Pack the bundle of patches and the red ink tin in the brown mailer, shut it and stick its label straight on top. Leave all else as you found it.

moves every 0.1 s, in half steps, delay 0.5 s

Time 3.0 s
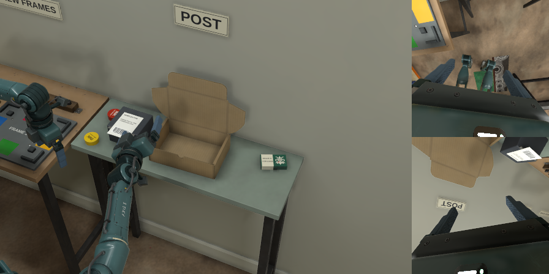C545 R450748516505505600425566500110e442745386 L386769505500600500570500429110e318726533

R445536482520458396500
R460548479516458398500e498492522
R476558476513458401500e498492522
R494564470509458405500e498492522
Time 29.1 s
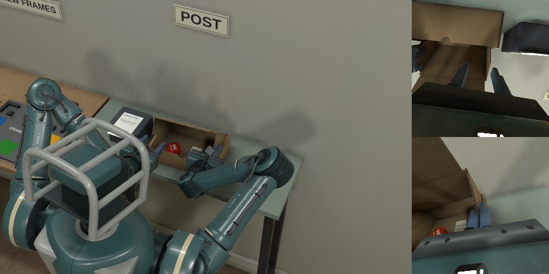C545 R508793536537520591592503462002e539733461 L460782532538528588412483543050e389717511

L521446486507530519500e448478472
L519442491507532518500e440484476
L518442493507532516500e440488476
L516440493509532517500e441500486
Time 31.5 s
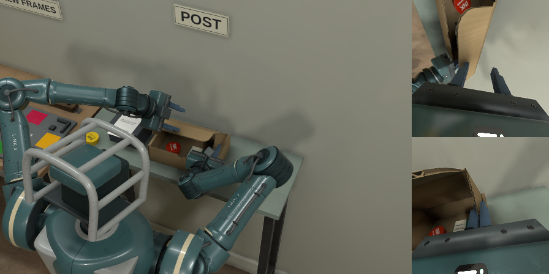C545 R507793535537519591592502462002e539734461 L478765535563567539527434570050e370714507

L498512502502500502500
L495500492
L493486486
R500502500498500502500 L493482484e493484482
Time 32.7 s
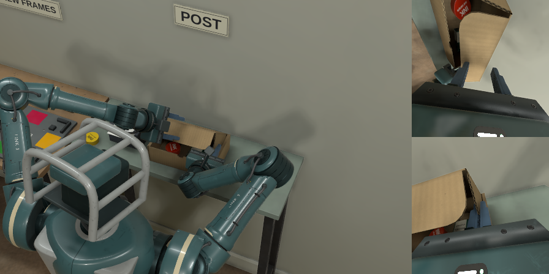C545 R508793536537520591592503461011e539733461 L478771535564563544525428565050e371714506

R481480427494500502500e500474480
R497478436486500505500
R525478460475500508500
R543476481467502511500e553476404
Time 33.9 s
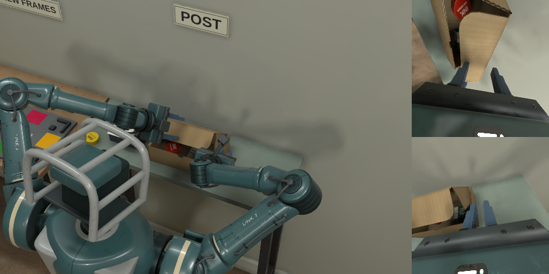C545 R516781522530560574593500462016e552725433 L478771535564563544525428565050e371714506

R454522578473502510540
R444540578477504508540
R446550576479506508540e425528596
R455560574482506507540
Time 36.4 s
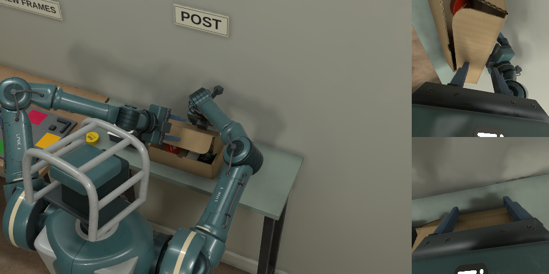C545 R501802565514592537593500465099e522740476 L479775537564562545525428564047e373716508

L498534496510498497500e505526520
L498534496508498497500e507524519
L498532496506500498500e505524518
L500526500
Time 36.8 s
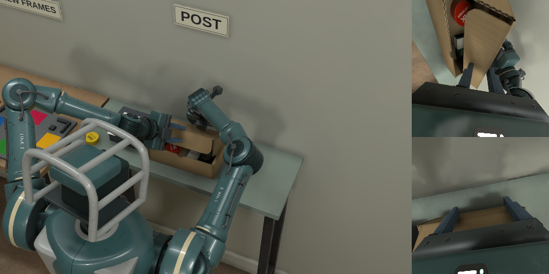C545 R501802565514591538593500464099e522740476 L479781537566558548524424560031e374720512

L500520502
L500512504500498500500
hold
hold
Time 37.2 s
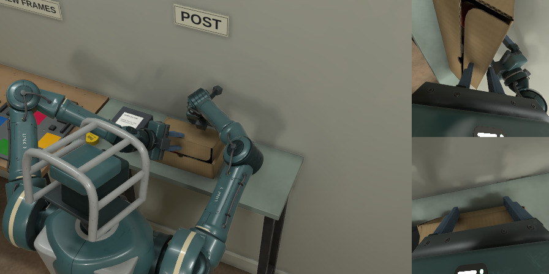C545 R501802565515591538593500464099e522740476 L478787535567553552522419555031e374725516

hold
hold
L500506504494500502515
L500506502486500505500
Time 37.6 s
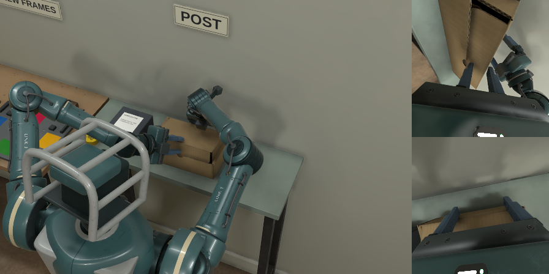C545 R501802565515591538593500464099e522740476 L478789535567553552521419555031e375727517

L498506498477498510500
L497504492469498512500
L497504490469500510500e505476484
L497512490473500510500e500500500
L497526488482500505500e503514510
L497542488
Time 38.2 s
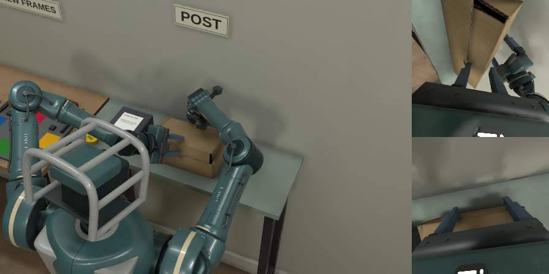C545 R500802565514591538593500464099e523740476 L478790535565558548523424561046e375724515

L497544492
L498538496
L500526498
L500518498
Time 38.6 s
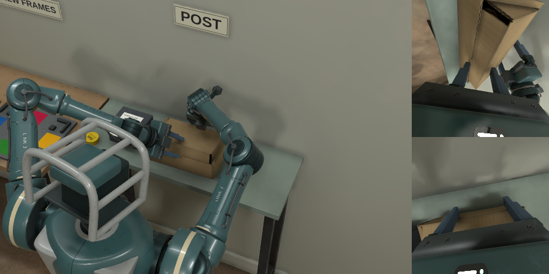C545 R500802565514591538593501464099e523740476 L477791533560572535528440575046e375722514

hold
L498506496498500502500
L495494490498502502500
L489476483500502500500
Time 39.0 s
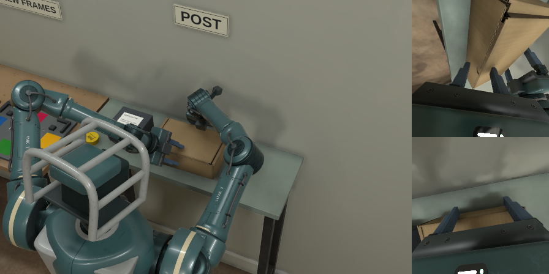C545 R500802565514591538593500464099e523740476 L477799532560572534528441576046e377727517

L476454480504502498500e464472477
L461446485506504494500e442474470
L436458505511508489500e404506477
L414476525515512487500e367556486
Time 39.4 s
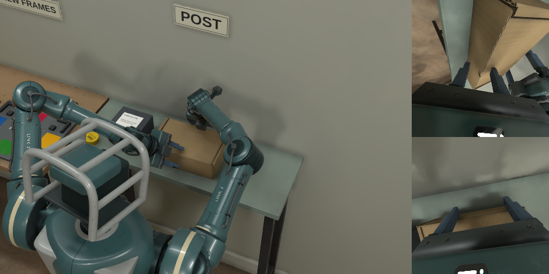C545 R500803565514591538593500464099e523740476 L477800531560572534528440575046e376726517

L402484533517512485500e348594481
L402488535517512483500e353612463
L405492537519512483500e371612443
L405498541519512483500e390606428
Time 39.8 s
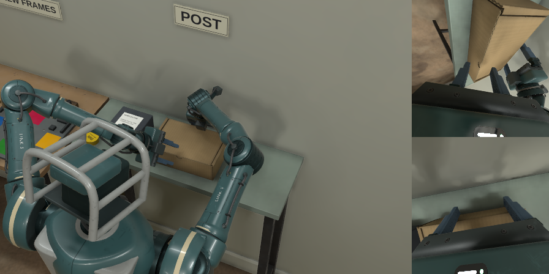C545 R501802565514591538593500464099e523740476 L470791528564569535529437572046e362724512

L417504540517512485500e416586428
L427510540515510487500
L435512537515508489500
L440512535515508489500
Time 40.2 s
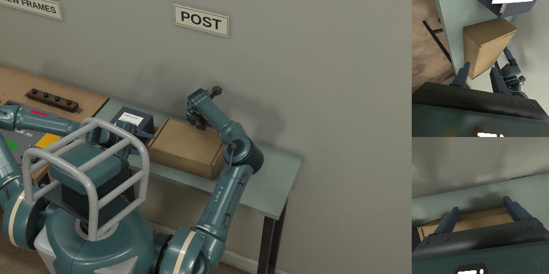C545 R500802565514591538593500464099e523740476 L448787535574556537526425561046e331746504

L452512528511506491500
L475506514
L494500502502502500500
hold
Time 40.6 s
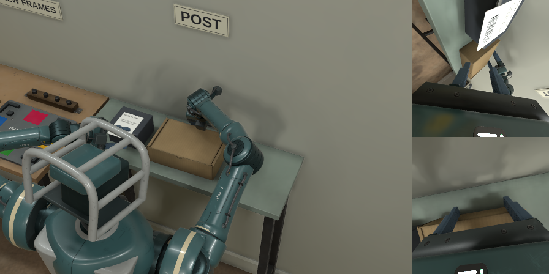C545 R500802565514591538593500464099e523740476 L429789545584541536521415548046e317762490

hold
hold
R500492498 L504502506
R498482496 L507504512
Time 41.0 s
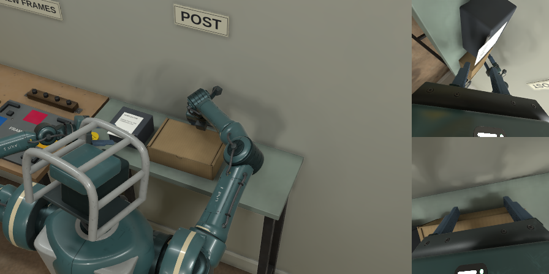C545 R500802565514591538593500464099e523740476 L422791548586536536519412543046e314766485

R498466496 L510506521
R498456494 L512508527
R500462494 L510508523
R498476496 L507504516
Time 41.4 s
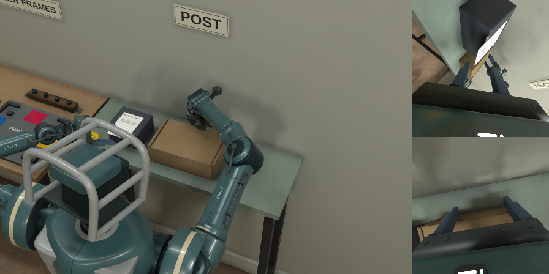C545 R500802565514591538593500464099e523739476 L423791549586536536519412543046e314765486

R498488498
hold
L500500500
L500500500500502500460
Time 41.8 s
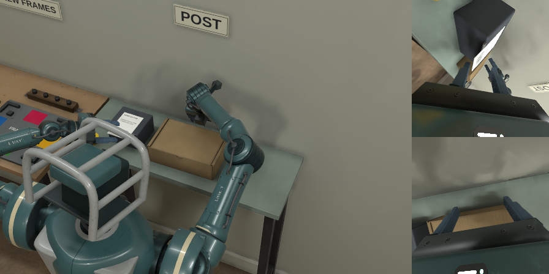C545 R500794564514591538593500464099e523736474 L425792554586536535519412543046e317763491

L500500500500502500460
L500500500500500500460
L500500500500498500466
hold
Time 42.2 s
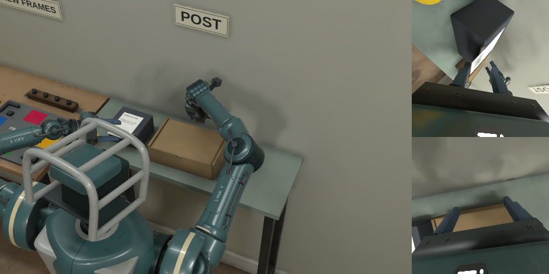C545 R500792563514591538593500464099e523735474 L426792555586536535519412543046e318763492

hold
hold
hold
hold
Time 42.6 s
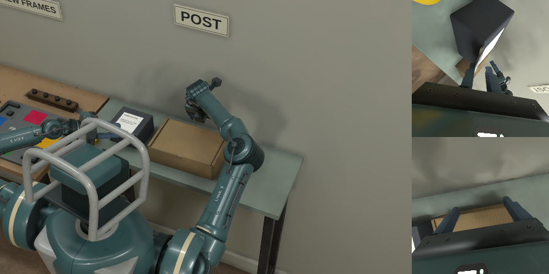C545 R500792563514591538593500464099e523735474 L426792555586536535519412543011e318763492

hold
R500500500500496500460 L500496502
R502498498502490500460 L500488504
R501494492502480500460 L502478506
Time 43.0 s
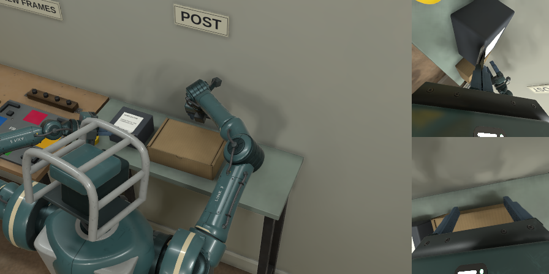C545 R500793563514591538593500464099e523735474 L426792554586536535519412543000e318763492

R501492488504470500460 L502472506
R501490486504464502460 L502468506
R503490486504464502460 L502460506
R503492486504464502468 L504452506
R501492484502462502500 L505444508
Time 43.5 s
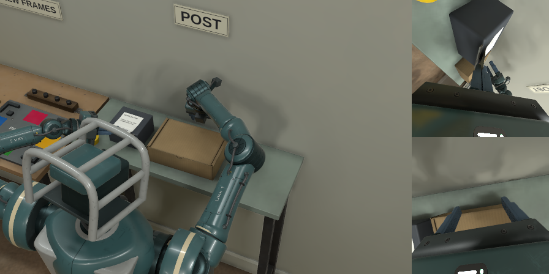C545 R500792562511591540596500472078e525735472 L426789555586536535519412543000e318762492

R501490484504462500500 L512444505
R503492484504464500500 L524448500
R503492484504464502500 L542458493
R503492484502462502500e523510484 L555472486
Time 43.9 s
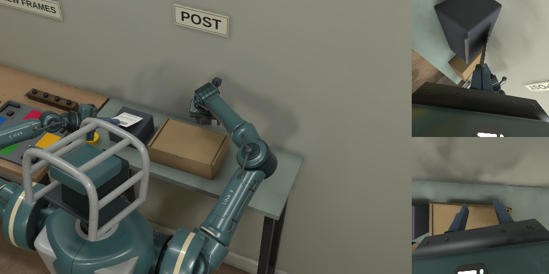C545 R500790559499590544600502499042e534736467 L426781556586536536519412543000e318760492

R503492484502462502500 L565484481
R501490484504462500500 L570494477500498500500e542444531
R503492482504462500500 L576500474e551440532
R503492482504464502500 L578500474500498500500e553458536
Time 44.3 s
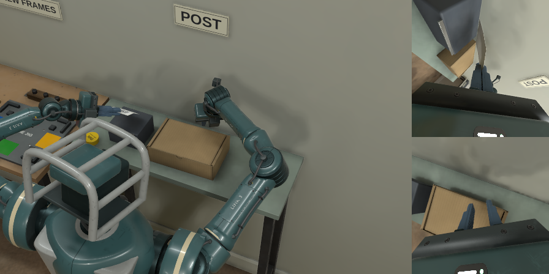C545 R500788556487589544597502524028e541739463 L430770557586536536519412543000e321755496

R503492482504464502500 L576502474
R501492482504462500500 L576500474
R503492482504462500500 L576500474500498500500
R503492482502462502500 L576504476500496500500
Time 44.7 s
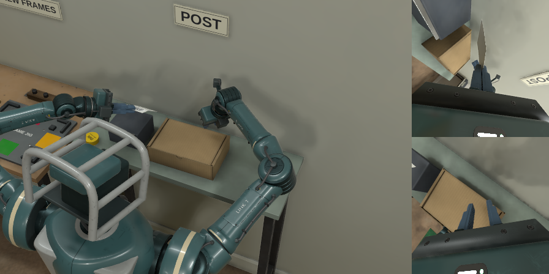C545 R500786553474588540586502551028e545742460 L445767552586536536519412543000e330744503

R502492480502462502500 L572508477
R502492480504464500500 L565512479e563506533
R503492484504468500500 L549520484e550510526
R503494488502476502500 L535530487500498500500e536524523
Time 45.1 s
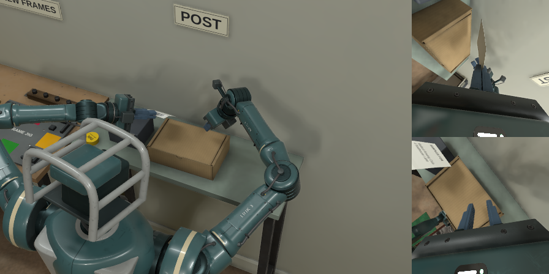C545 R501785548462586534568502573028e547746459 L462768546586536537519412543000e344741512

R499498492500486500500 L519528493e521522514
L508516497e508510505
hold
hold
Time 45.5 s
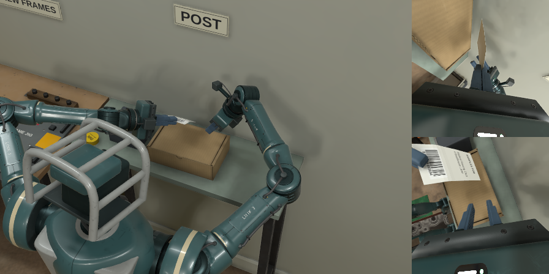C545 R502783544453585524546500589028e548748460 L477770541585536538518412543000e357743520

hold
hold
L500516502
L502532506
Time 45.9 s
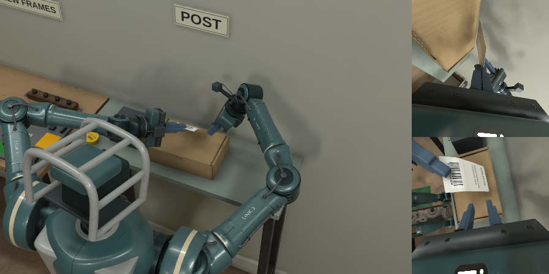C545 R502782543451585520537500593028e548749460 L481774540585536539518412544000e360746522

L502544502
L500546494
L495542488
R498502502 L495538488e496528504
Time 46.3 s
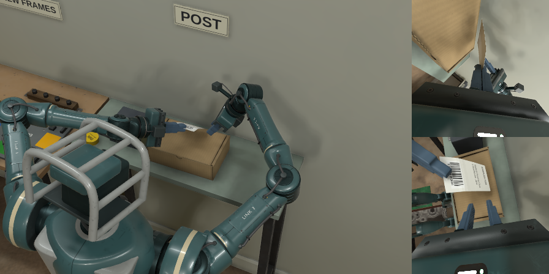C545 R502782543451585520537500593028e547749460 L481775540585536539518412543000e360747522

R483508511502500500500 L497534490e500522504
R463520521 L497530492e500520502
R442538530504500498500 L498524496
R431552539504500498500 L498518498
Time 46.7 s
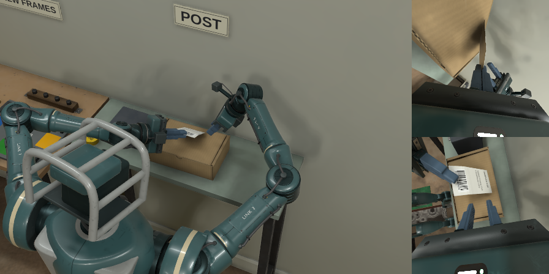C545 R502782543451585520537500593028e547749460 L481785540585536539518412543000e360755524

R444554530
R465554519 L500502500500500500522
R485538509 L500498500
R496520502 L500496500
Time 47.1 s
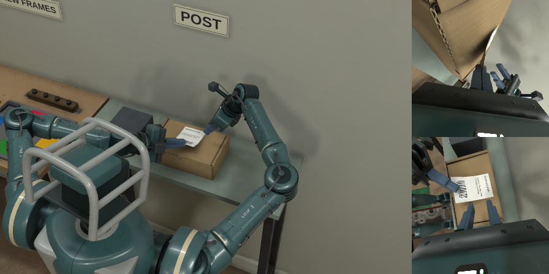C545 R496785546451585521537499593028e544750464 L480791538585536539518412544000e360760525

L500492496
L500494498
R502514500 L500492502
L500494500
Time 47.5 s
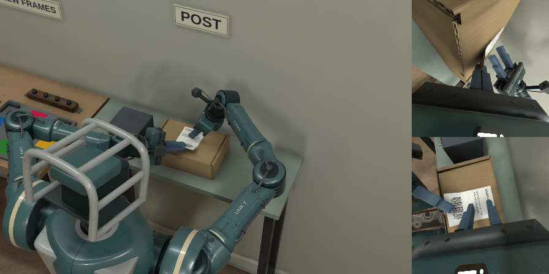C545 R485797551452585521537498593028e539755470 L480793538585536539518412543010e360760525

L497496492
L493496482
L488494473
L485492467
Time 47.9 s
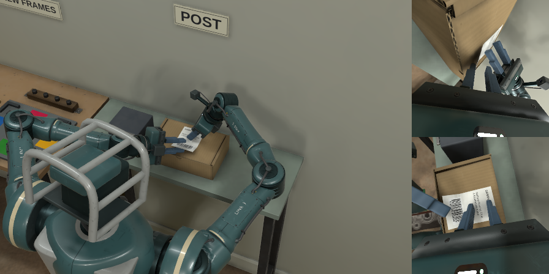C545 R485797552451585522537497593028e540755469 L480791537585536539518412543022e360759524

L488494471
R502510500 L490494479500500500540
R500498498 L485488493500500500540e485486493
R497486488 L476478506500500500540e471474486
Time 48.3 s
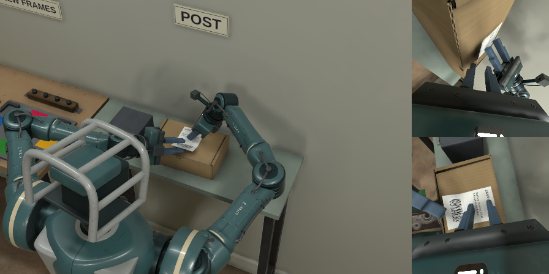C545 R485797552451584522537497593028e540755469 L479790534585536539518412543022e359759524

R485482461 L457464513500500500535
R477492440e535482463 L441450518
R482510453e526492474 L435444521
R493520481e511502489 L439446521
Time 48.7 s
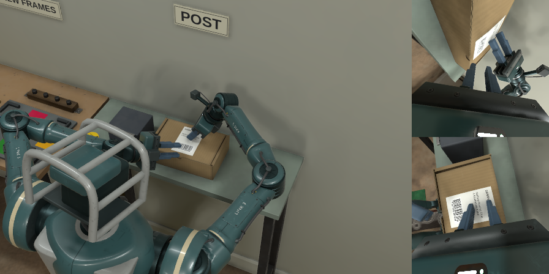C545 R485797552451585522537497593028e540755469 L476788529585536539518412543030e356758523

R498520496 L453458518
R500512500 L469472510
L484486505
R502506500
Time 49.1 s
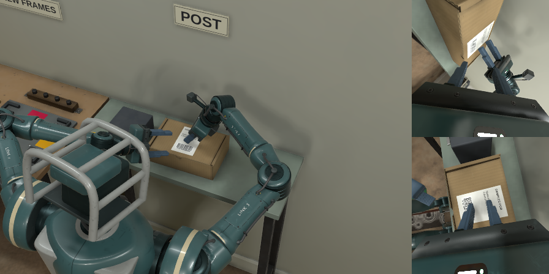C545 R482795543452585522537497593028e545752464 L466779532585536539517412543066e343751515

R502488498
R506464494500500500540
R524438478502500500540
R547430458500500500538
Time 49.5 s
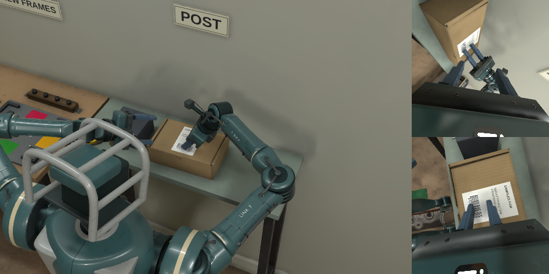C545 R481797541452585522537497593028e545753464 L456771535585536539518411543069e335748508

R564432447
R568440445
R557456454
R537470465
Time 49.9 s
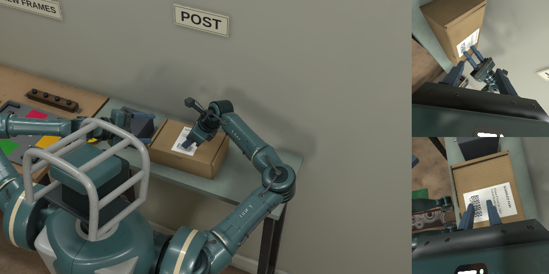C545 R482792540452585522537497593036e547750461 L456771535585536539518412543069e335748508

R519484483
hold
hold
hold
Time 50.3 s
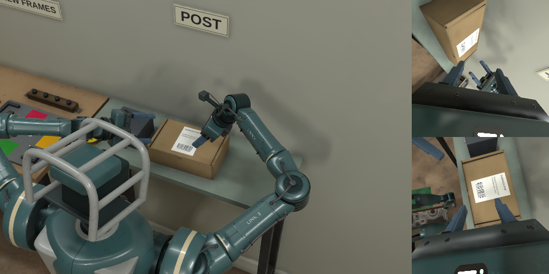C545 R496778529452585523538497593069e555747449 L456771535585536539518412543069e335748508

hold
hold
hold
hold
